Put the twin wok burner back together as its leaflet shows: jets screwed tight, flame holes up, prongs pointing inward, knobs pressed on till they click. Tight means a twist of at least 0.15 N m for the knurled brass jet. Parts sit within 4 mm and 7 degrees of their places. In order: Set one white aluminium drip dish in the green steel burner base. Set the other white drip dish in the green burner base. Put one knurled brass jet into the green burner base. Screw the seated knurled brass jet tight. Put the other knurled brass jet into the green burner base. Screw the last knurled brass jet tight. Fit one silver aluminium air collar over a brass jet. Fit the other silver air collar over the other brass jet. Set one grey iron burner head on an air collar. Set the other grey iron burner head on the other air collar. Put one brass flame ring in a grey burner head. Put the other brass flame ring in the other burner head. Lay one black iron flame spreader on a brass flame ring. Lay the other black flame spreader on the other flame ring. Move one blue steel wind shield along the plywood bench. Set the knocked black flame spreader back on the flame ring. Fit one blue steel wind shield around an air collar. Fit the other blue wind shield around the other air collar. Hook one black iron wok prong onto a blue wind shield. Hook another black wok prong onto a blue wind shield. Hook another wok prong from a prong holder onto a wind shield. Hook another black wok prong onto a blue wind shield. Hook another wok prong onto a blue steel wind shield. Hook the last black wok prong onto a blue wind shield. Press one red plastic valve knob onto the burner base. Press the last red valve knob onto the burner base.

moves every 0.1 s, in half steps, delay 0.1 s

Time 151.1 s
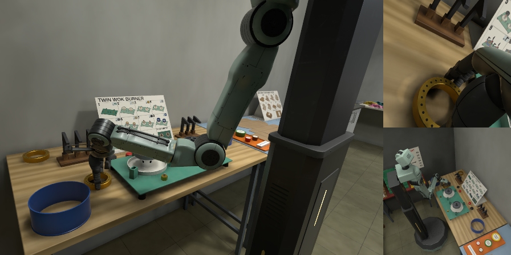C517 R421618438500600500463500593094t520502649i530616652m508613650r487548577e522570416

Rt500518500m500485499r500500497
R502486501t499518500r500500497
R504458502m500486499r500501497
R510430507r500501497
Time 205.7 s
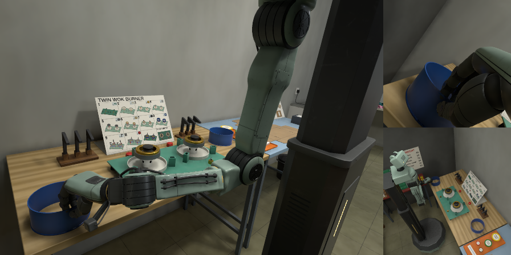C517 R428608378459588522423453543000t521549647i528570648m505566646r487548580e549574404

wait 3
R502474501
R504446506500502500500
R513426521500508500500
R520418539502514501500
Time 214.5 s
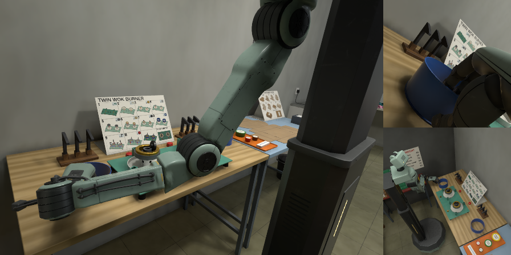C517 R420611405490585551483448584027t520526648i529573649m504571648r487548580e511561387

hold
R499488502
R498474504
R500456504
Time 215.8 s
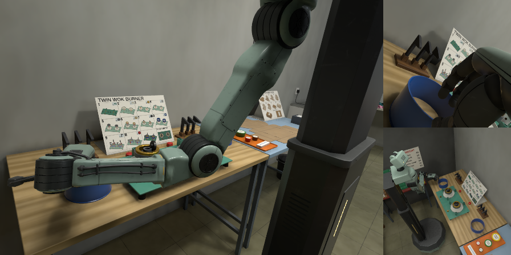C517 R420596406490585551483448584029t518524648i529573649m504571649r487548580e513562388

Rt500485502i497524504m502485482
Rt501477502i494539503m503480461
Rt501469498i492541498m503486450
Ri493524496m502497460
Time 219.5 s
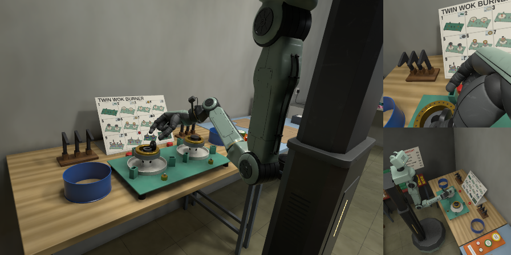C517 R471579472440565453438499578039t520516649i519595650m508553590r487549580e560574403

hold
R500502500
R498516495500502500500
R497534492497506501500
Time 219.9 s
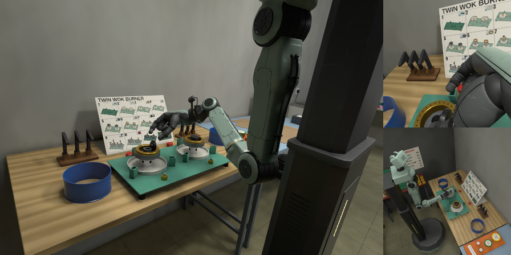C517 R471579472440565453437499578039t520516649i519595650m508553590r487549580e560574403

R496540489497506501500
R498538490497504501500
R498534495
R501528498500502500500
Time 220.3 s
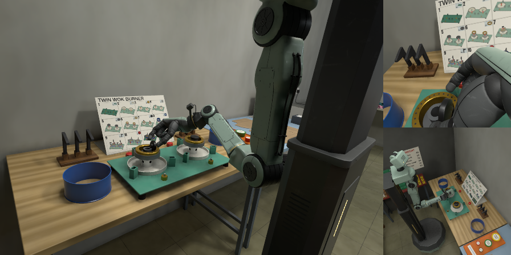C517 R470587470438563453440501580039t520516649i519595650m508553590r487549580e562574398

R500518500
R500506500
hold
hold
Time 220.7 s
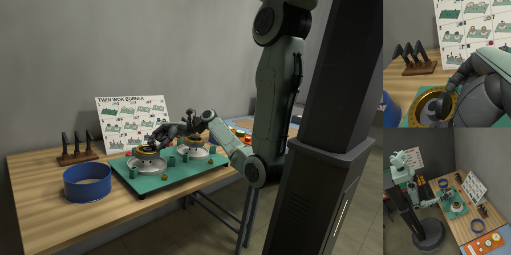C517 R470591469438563454441500581038t520516649i520595650m508553590r487549580e563573397

Rt500501500i500499500
Rt500505500i500496500
Ri500495500
Rt500504500
Rt500499500i500496500
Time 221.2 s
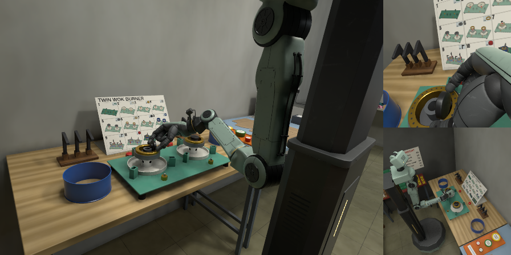C517 R470591469438563454441500581035t520518649i520593650m508553590r487549580e563573397

Ri499496500
Ri499496500
Ri500495500
Ri500495500
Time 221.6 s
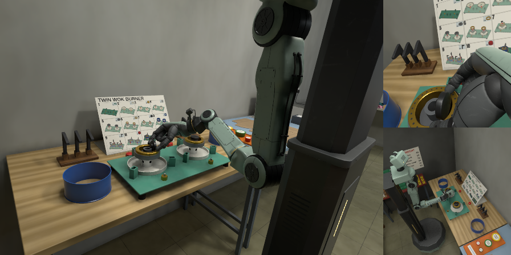C517 R470591470438563454441500581034t520517649i520589650m508552590r487549580e563573397

Ri500495500
Rt500504500i500497500
Rt500510499i500491498m500500497r500500497
Rt501516498i502486497m500499496r500500496
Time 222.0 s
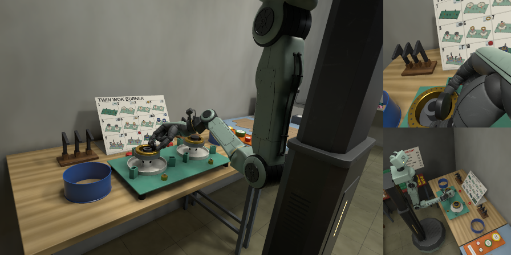C517 R470591470438563454441500581033t520517649i520587650m508552589r487549580e563573397

Rt501513498i501489497
Rt500505500i500499500m500500496r500500497
Rt500503500i499504501r500500497
Rt500502500m500501497r500501497
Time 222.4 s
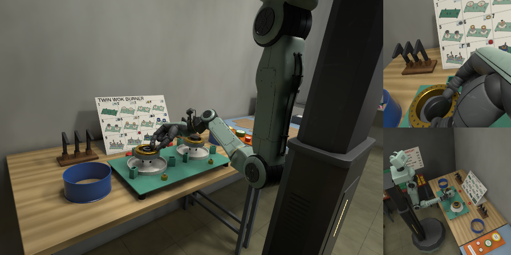C517 R470591469438563454441501580022t520523648i521576648m508552585r487549576e563573397

hold
hold
Rm500500501
R500500500500500500500r500500501
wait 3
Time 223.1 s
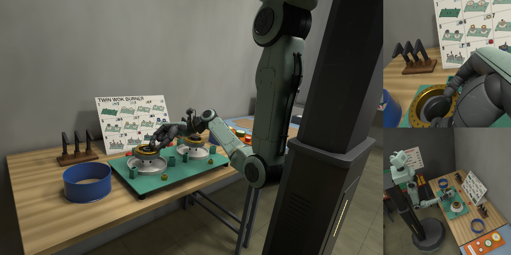C517 R470591469438563453440501580025t520523648i520581649m508553583r487550574e563573397

hold
R497500501
R495500502501500503500
hold
R497500501
R499494502
R499486502
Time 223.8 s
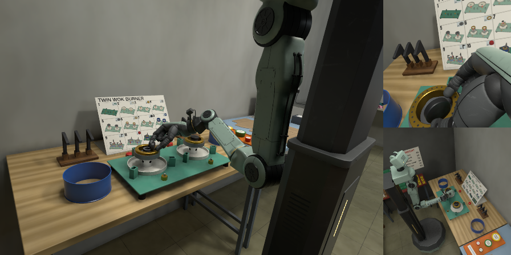C517 R470591469438563453440500580027t519521649i520581649m508553583r487550574e563573397

R501478503t501507499i501495499
R502474501503500499500t501507499i501494499m500500499r500500499
R501474498509498489500t500500501i500502501m499500507r500498506
R497478497518498479500t499501501i499502501
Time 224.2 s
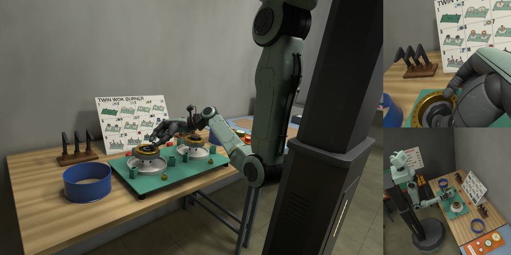C517 R470586470438564454440500580018t520528648i521578649m508553583r487550574e563574398

R494484498522496475500t499502501i499500501r500499505
R493490497522496475500t500505500
R492492494520496474500t500506500i500496500
R492494494520496474500t500505500i501496500
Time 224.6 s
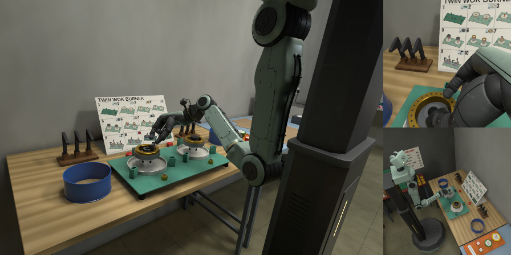C517 R470584470451580464439498579016t519530649i520579650m508552590r487548579e562574402

R492494494522496475500t500505500i501496500
R492496494522496475500t500504500i501496500
R492496494522496475500t500504500i500496500
R492498494522496475500t500504500i500496500
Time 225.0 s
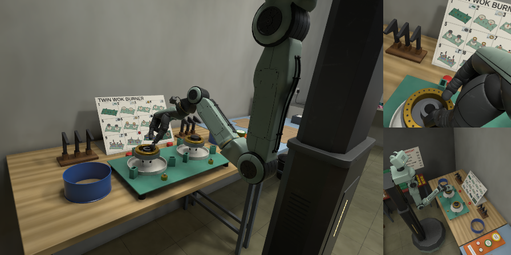C517 R469583469470592477436498577008t520536649i521574650m508552590r487548579e560574406

R490500493522496475500t500505500i500496500
R490500493520496474500t500505500i500496500
R490502493521496472500t500505500i500496500
R488504493523496473500t500501500i500496500
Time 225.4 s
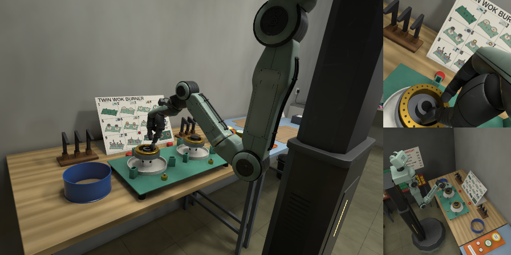C517 R468583468489599492434498575001t519540649i522570650m508552590r487548579e556574411

R488506493522496475500i501495500
R488508493522496475500i500495500
R488510493520498474500t502505499i501498499m500500499
R488512493520498474500t502512497i501493497m500500497r500500498
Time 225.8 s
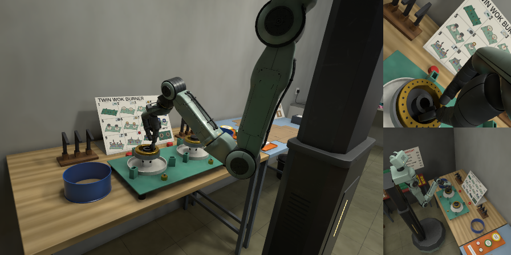C517 R467583467509599510432499573000t518541649i522564650m507552590r487548579e550574413

R488514493520496474500t503518495i502488495m501499496r500500496
R488514493522494475500t505518495i502488496m501500496
R487516494522496475500m500500496r500500496
R485518494520496474500m500500496r500500497
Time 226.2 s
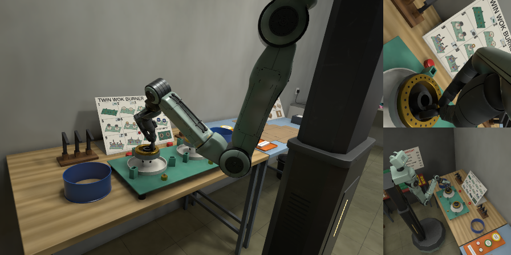C517 R465583466528592526430501572000t514547647i523558648m508552586r487548576e544573413

R485520494520496474500m500500496r500500497
R488522493520496474500m500500496r500501497
R490522493520496474500m500500496r500501497
R491522496519496476500m500500496r500501497
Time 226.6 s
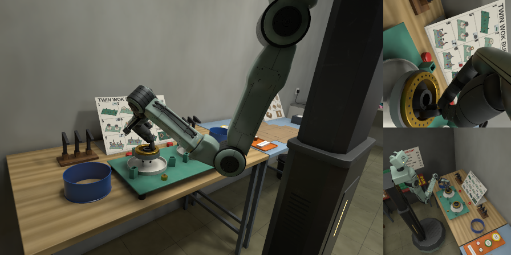C517 R463585465545579541429504570000t510549647i524556648m508552581r487549572e538572412

R494518498513498486500i501494497r500501497
Rm500501498
Rm500501498r500501498
Rm500501499r500502499
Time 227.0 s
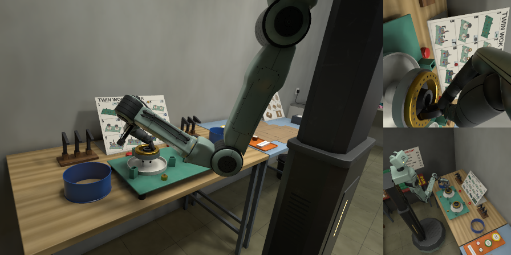C517 R462585464553569550429504570000t509550646i524555647m508553577r487550569e536572411

R501510503m500501499
R499500502
R499488502
R500478504
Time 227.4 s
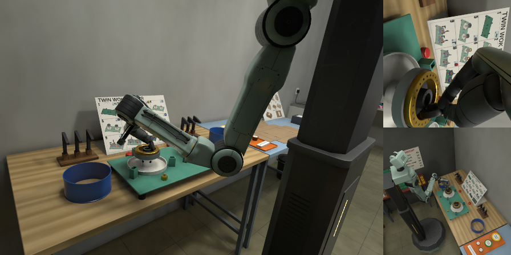C517 R462585464553569549429505570000t510550646i524556647m508554576r487552568e536572411

R501474503t509505499i500499499
R502484501i500499500
Rt509506499i500498499
R500500500t509508498i501495498
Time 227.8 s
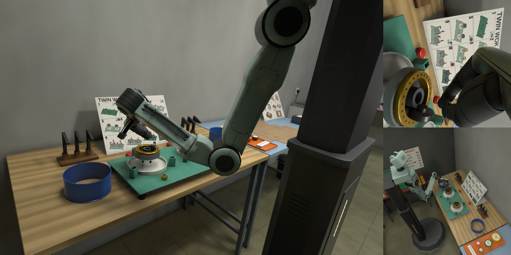C517 R463581465553569549428505570000t512550646i524557647m508554576r487552568e534572411

Rt509509498i501494498
R500500500498498499500i501494498
R502498501497496503500t508501500i499503500m500499503r500499502
R502498501493492506500t508485502i497520502m500498509r500499506
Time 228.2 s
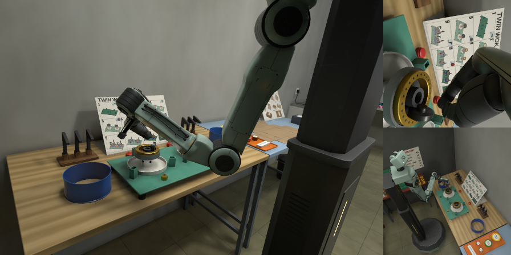C517 R463580465553569549428505569000t512551646i524556648m508554576r487552568e534572411

R506498501489488506500t507473502i497526502m500499508r500497510
R508496501485484509500i497530503m500499509r500498509
R507494503484482511500i498518501m500500506
R509494504484482513500m500499504r500499503
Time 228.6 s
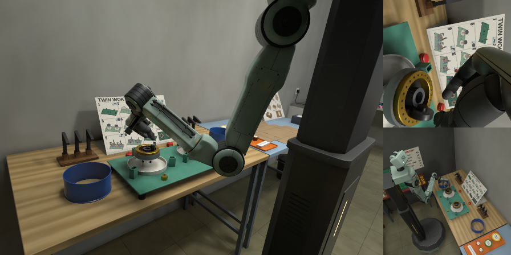C517 R463580465544576548422507562019t519528649i521581650m508552585r487549577e538573412

R508494501484482513500i499502500m500501502
R508496501482482512500
R507496503482480512500t501500500
R509494504484480513500
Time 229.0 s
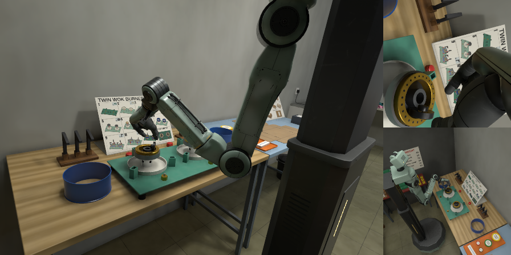C517 R464579465530585542413507549029t519523648i520589650m508552589r487548580e544573412

R509494504484482513500
R509496504482482512500
R509496504483482510500
R507496503484482511500
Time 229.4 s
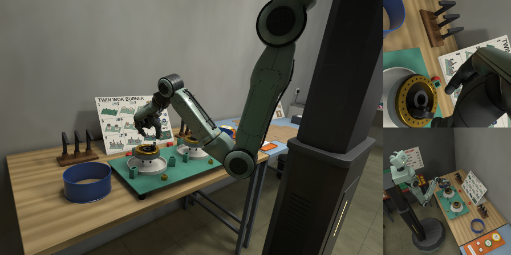C517 R466579465517593534406504535029t520523648i520589650m508553589r487548580e549574413

R507496503484480513500
R509496504482480512500
R508496506482482512500
R507496505482482512500
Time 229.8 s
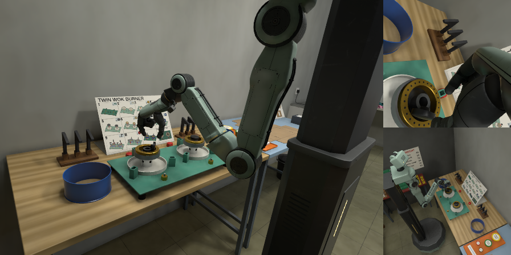C517 R467578465504597523402499520029t520523648i520589650m508553589r487548580e552574413

R507498505482482512500
R508498506483482510500
R508496506484482511500
R507496505487484510500
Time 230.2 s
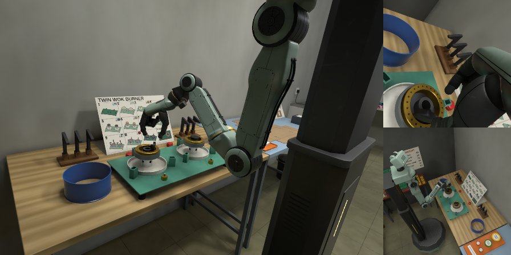C517 R468577466493599510401492506029t520523648i520589650m508553589r487548580e551574415

R504498502489488506500
R502500501491494505500
R502500501497498503500
hold
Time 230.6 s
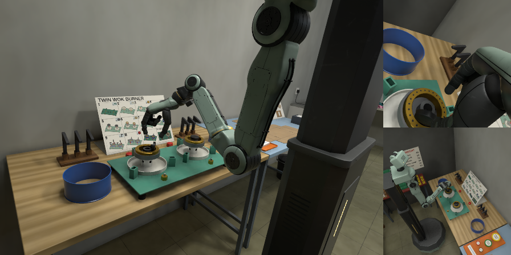C517 R469576466486599500401486498029t520523648i520589650m508553589r487548580e551574417

hold
hold
R499522497499500493500i500498499
R499542497499502487500t500505500i500493499r500501499
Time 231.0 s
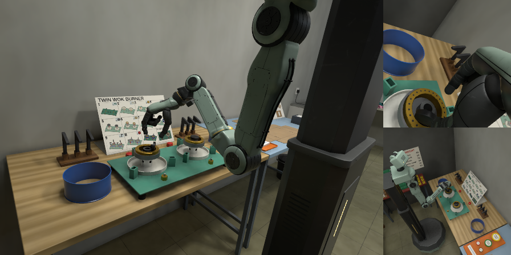C517 R469577466486599500401486498029t520523648i520589650m508553589r487548580e551574417

R499546497500502489500t500501500i500498500r500501500
R499540497501502494500t500503500i500497500
R501538498t500499500i500502500r500500501
R500532500500500500500
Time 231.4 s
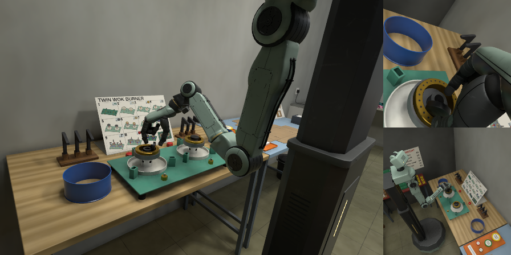C517 R469587466494600500400494499024t520526648i520586650m508553589r487549580e552574415

R500520500
hold
hold
hold
Rt500503500i500498500
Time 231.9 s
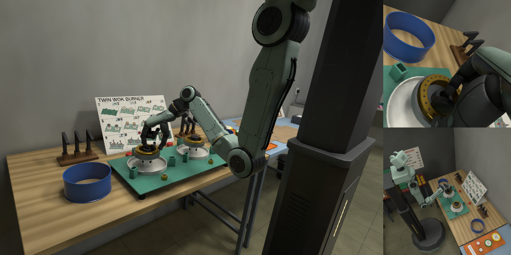C517 R469590465493600500400493499026t520525648i520587650m508553589r487549580e553574414

Rt500505500i500496500
hold
Rt500504500i500496500
Rt500503500i500496500
Rt500503500i500496500
Rt499504500i500496500
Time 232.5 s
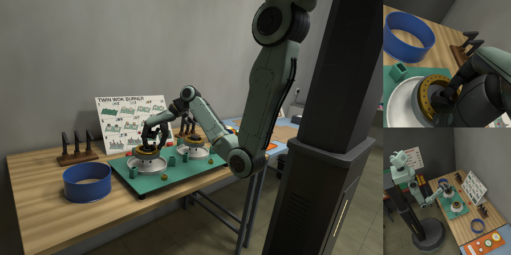C517 R469590465493600500400493499018t520530649i520582650m508553589r487549580e553574414

Rt500504500i501496500
Rt500504500i501496500
Rt500499500i500496500
Ri500496500
